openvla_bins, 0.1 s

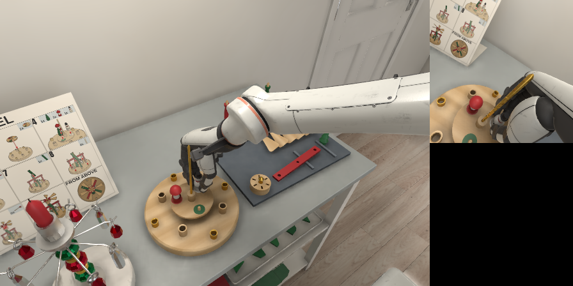R -42 99 708, -7 81 58, -59 -50 63, 16, tips 22 47 176, 34 83 178, 8 84 178, -15 60 79, -32 59 72. Base. Camera 644, 1 -73 -68

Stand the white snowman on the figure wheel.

128 128 128 128 128 128 28 128 126 128 128 130 128 128 130 128 128 128 128 128 128 128 128 128 128
